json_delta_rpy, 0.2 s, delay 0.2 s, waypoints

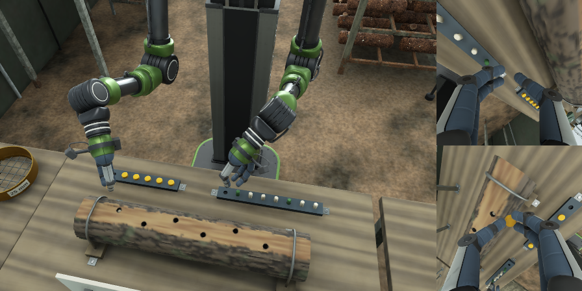R 581 -243 185, 30 3 -95, -75 -60 -26, 10, tips 0 -14 145, 12 12 146, -12 14 147. L 474 75 128, 24 -22 -95, 69 -64 32, 16, tips 0 17 145, 12 -16 146, -12 -16 147. Base. Camera 993 159 945, -61 -15 -78, -21 98 -2

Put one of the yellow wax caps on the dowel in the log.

{"right": {"position": {"x": 46.2, "y": 32.4, "z": -8.0}, "rotation": {"roll": -1.5, "pitch": 12.9, "yaw": 1.1}, "grip": 0.00, "thumb": {"thumb_x": 0.0, "thumb_y": 3.6, "thumb_z": -0.9}, "index": {"index_x": 0.0, "index_y": -1.0, "index_z": -0.4}, "middle": {"middle_x": 0.0, "middle_y": -3.0, "middle_z": -1.3}}, "left": {"position": {"x": -27.3, "y": 55.5, "z": -55.0}, "rotation": {"roll": 0.1, "pitch": 0.6, "yaw": 3.8}, "thumb": {"thumb_x": 0.0, "thumb_y": -0.5, "thumb_z": -0.1}, "index": {"index_x": 0.0, "index_y": -0.1, "index_z": 0.0}, "middle": {"middle_x": 0.0, "middle_y": -0.3, "middle_z": -0.2}}, "base": {"forward": -0.3, "left": 0.3, "turn_left": 0.0}}
